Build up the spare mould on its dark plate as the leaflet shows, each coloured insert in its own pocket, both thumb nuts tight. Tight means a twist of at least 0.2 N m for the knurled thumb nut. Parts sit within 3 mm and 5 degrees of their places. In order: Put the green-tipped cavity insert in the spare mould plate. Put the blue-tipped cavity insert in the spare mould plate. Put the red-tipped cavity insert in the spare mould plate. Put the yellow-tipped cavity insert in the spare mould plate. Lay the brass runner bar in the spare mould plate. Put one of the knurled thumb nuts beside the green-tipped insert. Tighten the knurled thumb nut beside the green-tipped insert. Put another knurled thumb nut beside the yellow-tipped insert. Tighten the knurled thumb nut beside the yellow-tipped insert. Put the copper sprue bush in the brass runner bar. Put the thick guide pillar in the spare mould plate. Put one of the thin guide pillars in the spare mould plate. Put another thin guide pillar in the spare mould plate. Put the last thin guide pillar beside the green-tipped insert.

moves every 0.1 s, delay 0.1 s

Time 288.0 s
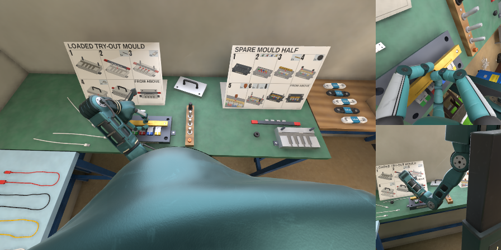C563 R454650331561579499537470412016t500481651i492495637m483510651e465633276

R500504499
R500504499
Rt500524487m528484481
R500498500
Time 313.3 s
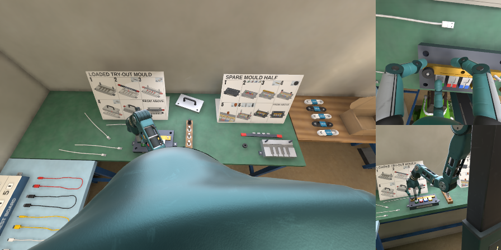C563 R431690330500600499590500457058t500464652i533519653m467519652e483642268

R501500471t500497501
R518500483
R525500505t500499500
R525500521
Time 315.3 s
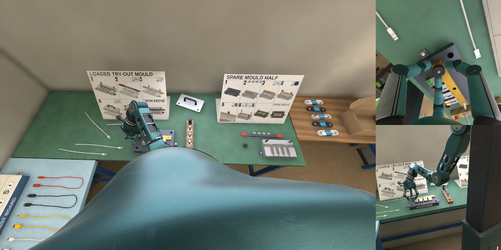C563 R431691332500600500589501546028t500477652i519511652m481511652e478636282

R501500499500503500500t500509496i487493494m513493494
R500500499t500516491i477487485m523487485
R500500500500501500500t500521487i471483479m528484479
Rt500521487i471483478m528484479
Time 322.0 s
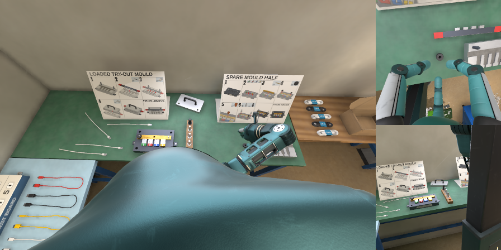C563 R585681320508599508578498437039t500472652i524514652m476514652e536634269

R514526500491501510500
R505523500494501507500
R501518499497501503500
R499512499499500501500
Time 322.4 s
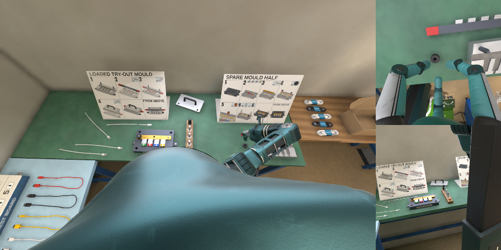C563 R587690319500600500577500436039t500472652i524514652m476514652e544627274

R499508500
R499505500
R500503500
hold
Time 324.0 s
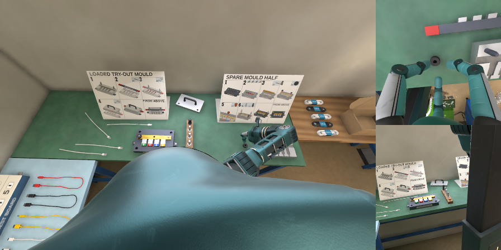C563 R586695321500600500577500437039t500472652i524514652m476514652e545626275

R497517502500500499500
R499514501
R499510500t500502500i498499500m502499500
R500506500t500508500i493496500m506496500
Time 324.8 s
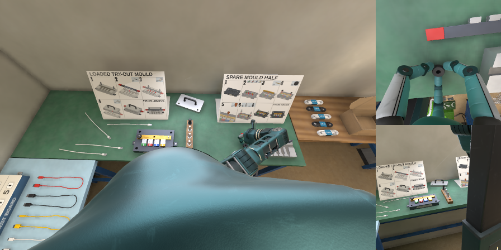C563 R585702321500600500577500437023t500480651i517510652m482510651e545625276

R500500500t500525486i470483478m531482479
Ri471483479
Rm529483480
Rt500523487
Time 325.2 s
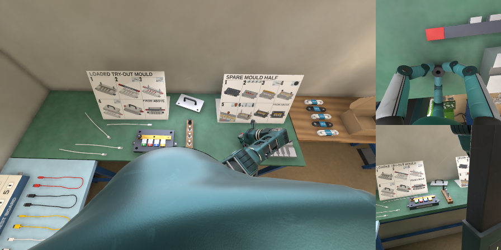C563 R585702321500600500577500437020t500482651i515509651m484509651e545625276

hold
R500497500
R500494500
R499491500
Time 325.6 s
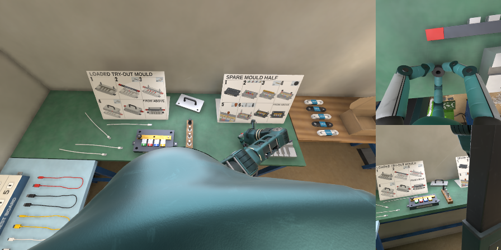C563 R585700321501600500577500437020t500482651i515509651m484509651e545626275

R499490500
R500489500
R500490500
R500493500
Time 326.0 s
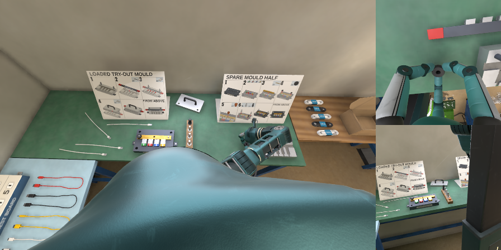C563 R585696321501600500577500437020t500482651i515509651m484509651e544627275

hold
R500498500
R500499500
hold
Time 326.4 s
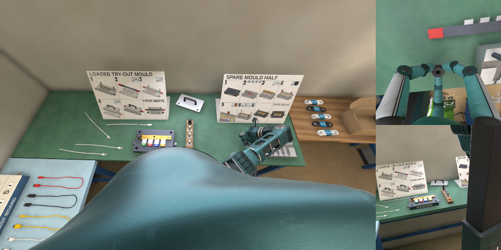C563 R585696321500600500577500437020t500482651i515509651m484509651e544627275

hold
R500495500
R499490500501499500500
R496483500502498498500
R492477500504497496500
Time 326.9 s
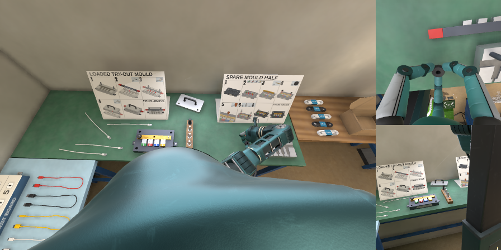C563 R585693321501600501578500437020t500482651i515509651m484509651e542628274

R483474501506496493500
R474476501508495491500
R463480501509494490500
R455483502510492491500
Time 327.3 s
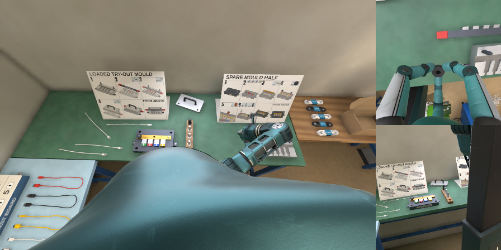C563 R575682322513598512582496443020t500482651i515509651m484509651e529637267

R447488503510490492500
R444492503510488492500
R443496503510487494500
R443498504509487496500
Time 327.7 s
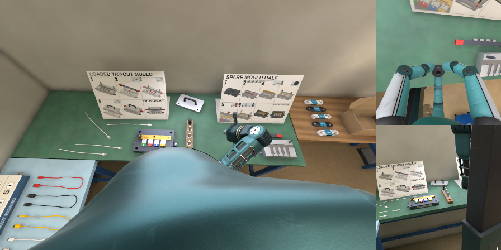C563 R556678323521594527588494454020t500482651i515509651m484509651e511644257

R443499504506487498500
R444499504503486500500
R444498505501486501500
R445498505500486503500
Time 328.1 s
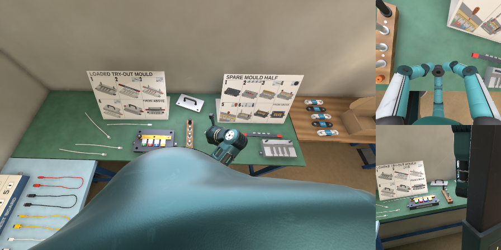C563 R533677325517591537596494471019t500482651i515509651m484509651e501646250

R444498505497486504500
R445498505493486505500
R444498506490486505500
R445498506488487504500
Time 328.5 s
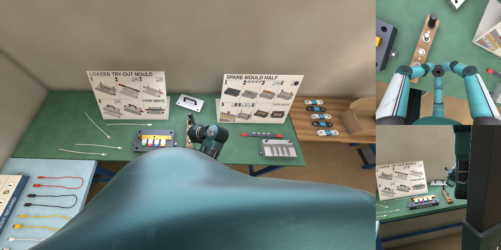C563 R507676328504595532600498493019t500482651i515509651m484509651e500646251

R445499506489488503500
R446500506490489503500
R450503505491491502500
R455506505491493501500
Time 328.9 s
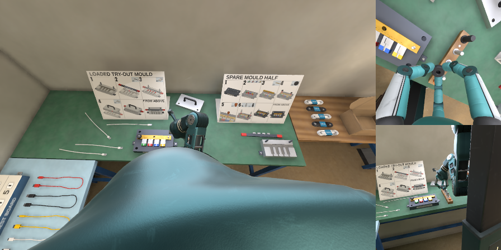C563 R485677329498598518600500508020t500482651i515509651m484509651e499645259

R465511505489495500500
R475514504487496499500
R487516503489497498500
R495515501
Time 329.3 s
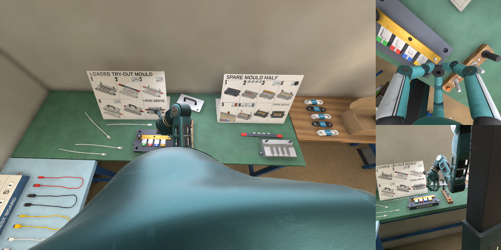C563 R474682330500600502599500514020t500482651i515509651m484509651e496643268

R499511500498500500500
R500507499
R500503500
hold
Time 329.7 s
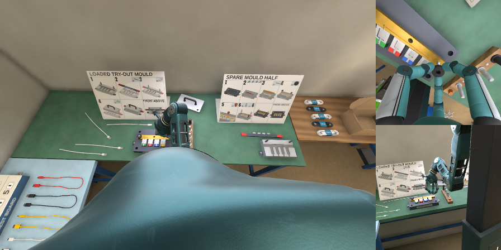C563 R473686330500600500599500514020t500482651i515509651m484509651e496643269

R500501500
hold
hold
hold
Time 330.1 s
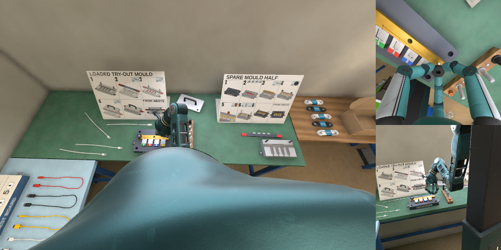C563 R473686330500600500599500514020t500482651i515509651m484509651e496643269

R500501500
R501503501501500500500
R501504501
R501505500
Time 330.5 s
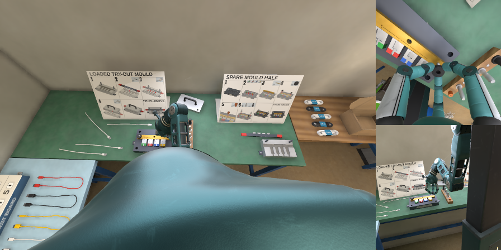C563 R473687330500600501599500514020t500482651i515509651m484509651e496643268

R500505500
R500505500
R500506500
R500506500
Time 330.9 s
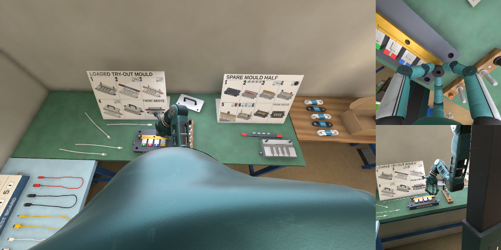C563 R473689331500600501599500514019t500482651i515509651m484509651e496643268

R500506500
R500505500
R500504500
hold
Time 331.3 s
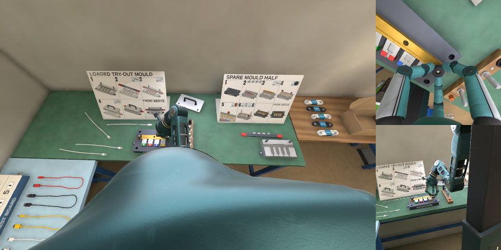C563 R473691331499600501599500514019t500482651i515509651m484509651e496643268

hold
R501503500500523500500
R501503500499546500500
R501503499499558500500i473484480
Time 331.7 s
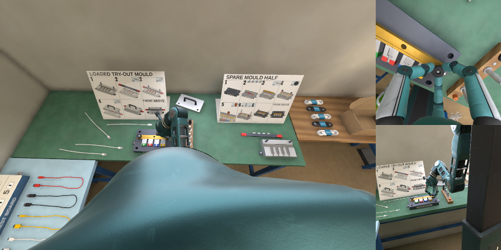C563 R473691331500600500597500475019t500482651i515509651m484509651e496645263

R501503499500559500500
R501503499500559500500
R500503500500555501500t500518491i479487486m523487486
R500502500500535500500t500506497i492495496m508495496
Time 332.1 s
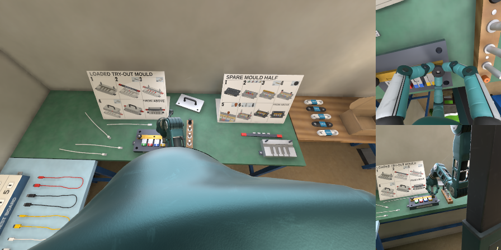C563 R473691331499600500557500418020t500482651i515509651m484509651e496646253

Rt500499500i500500501m500500501
R500502500500501499500t500499500i501500500m499500500
R499501500500498500500t500498500i501501500m499501500
R499500500500497500500t500498500i502501499m499501499
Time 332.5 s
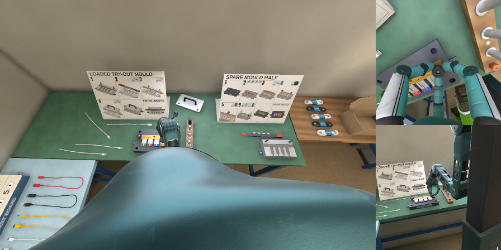C563 R473691330500600500549500413025t500479651i518510652m482511652e496646252

R500499500500496500500t500494500i506503500m495503500
R500498500500492500500t500488501i512507501m490506501
R499499499500489500500t500485501i514508501m487507501
R495500493500492500500
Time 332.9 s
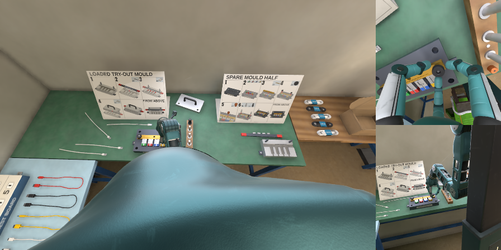C563 R473691330500600500557500418047t500468652i528516652m473516652e496646252

R492500486
R496500477t500498500m497502500
R506500474
R518500487
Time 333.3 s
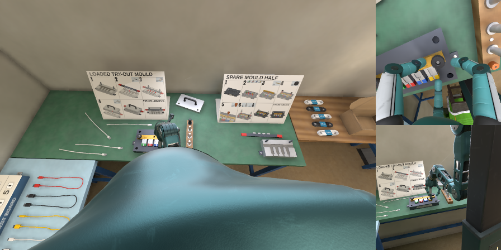C563 R472691322500600500559500420059t500462652i533519652m467519652e498646245

R528500504
R534500512
R539501515
R514502517499502499500t500517498
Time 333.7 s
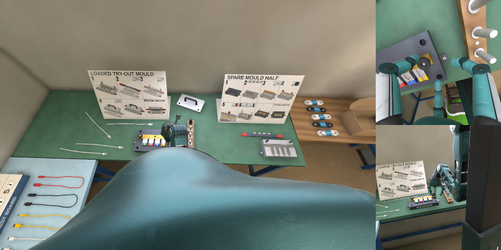C563 R485691325500600500560500420062t500458653i533519652m467519652e499646245

R479500520t500514498
R460498509t500502500
R463500489
R482501475t500497501
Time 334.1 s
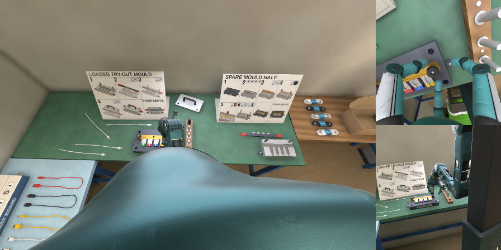C563 R472691327500600500559500419059t500463652i533519652m467519652e497646250

R502500473
R520499487t500499500
R530500504
R535500512
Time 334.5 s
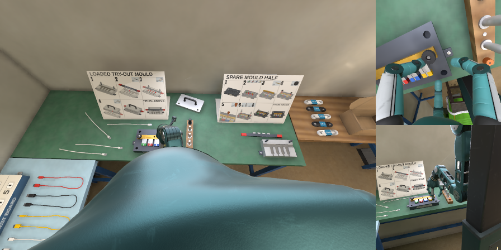C563 R478690324498600501560502420068t500450654i533519652m467519652e498646245

R539501515
R512502517t500517498
R479500520t500512498
R461498509t500502500
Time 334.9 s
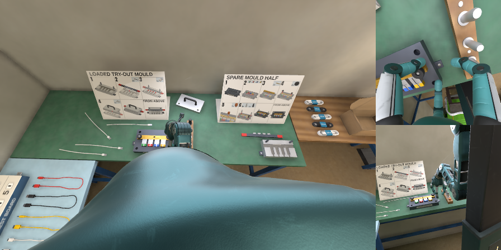C563 R477691330499600500559500419058t500464652i533519652m467519652e496646251

R463500489t500498500
R481501475
R502500473
R520499487
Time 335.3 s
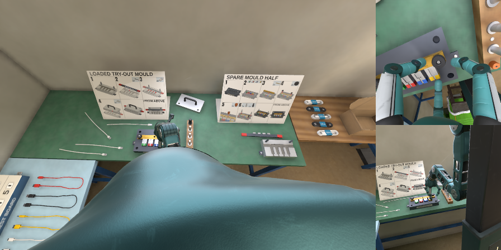C563 R473691322500600500559500419060t500462652i533519652m467519652e499646245

R530500504
R535500512
R538501515t500508499
R511502516t500517499
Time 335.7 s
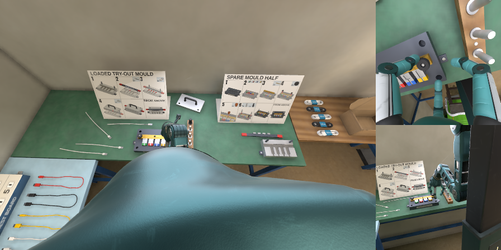C563 R485691325500600501559501420065t500454653i533519652m467519652e499646246

R478500520t500512499
R461498509t500502500
R464500490t500498500
R482501475
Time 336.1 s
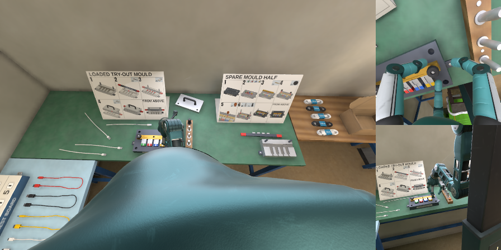C563 R472691327500600500559500419059t500463652i533519652m467519652e497646251

R502500473
R520499487
R529500503
R535500511
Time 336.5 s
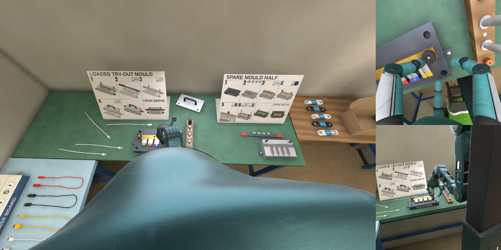C563 R476691322498600500560501420065t500454653i533519652m467519652e498646245

R539501515t500508499
R513502517t500518498
R478500520t500513498
R461498509t500502500
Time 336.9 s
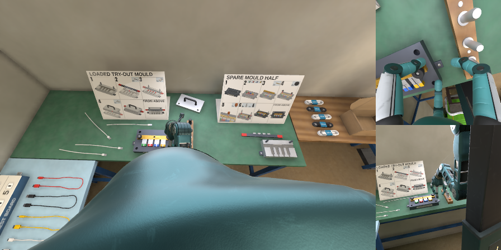C563 R479691329499600500559500419058t500464652i533519652m467519652e496646250

R463499490t500498500
R481500475t500497501
R502500473
R520500487
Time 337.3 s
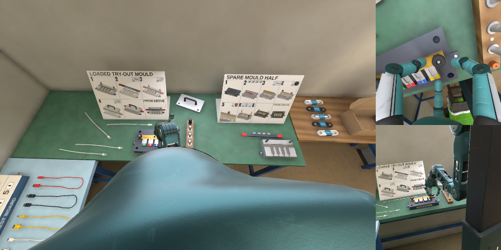C563 R473691322500600500559500419060t500462653i533519652m467519652e499646245

R527500503
R519500509
R514501509
Rt500513498
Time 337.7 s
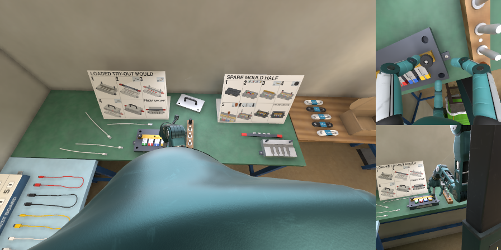C563 R479691324499600501560501420066t500452654i533519652m467519652e499646245

Rt500515497
Rt500516497
Rt500518496
Rt500519496
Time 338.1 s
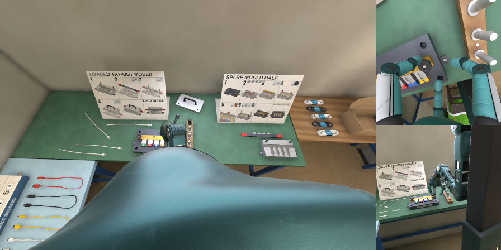C563 R479690325499600501559501419066t500453653i533519652m467519652e498646245

R511501496t500521496
R527501497t500521495
R520501504t500522495
R488500516t500516496
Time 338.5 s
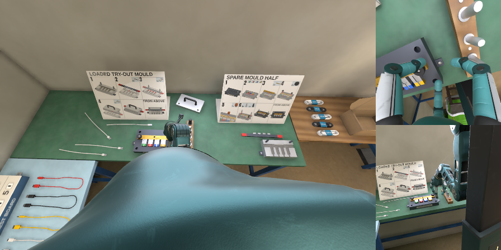C563 R485691325500600500559500419053t500472649i533519652m467519652e498646246

R463499518t500494502
R459500502t500488504
R473502481t500486504
R494500471
